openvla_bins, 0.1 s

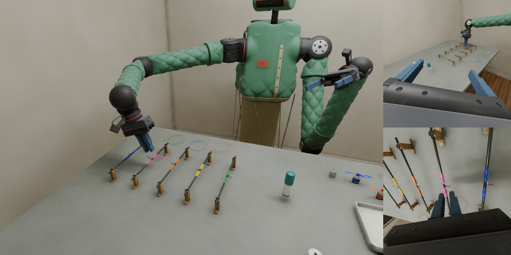R -160 78 817, 36 87 34, -88 19 45, 13. L 483 -154 807, -87 39 -29, -34 -7 94, 110. Camera 1304, -2 -90 -44

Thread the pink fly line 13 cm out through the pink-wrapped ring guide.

128 128 128 127 130 131 30 128 128 128 128 128 128 255
